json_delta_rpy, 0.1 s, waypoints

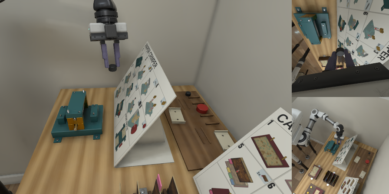R 609 132 249, 1 -35 -94, 100 2 0, 25. Base. Camera 501 -381 480, 35 75 -57, 92 -38 7

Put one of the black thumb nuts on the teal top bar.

{"arm": {"position": {"x": -60.4, "y": 49.2, "z": -55.8}, "rotation": {"roll": 0.3, "pitch": 0.5, "yaw": -2.2}, "grip": 0.13}, "base": {"forward": -0.2, "left": -0.8, "turn_left": 0.0}}
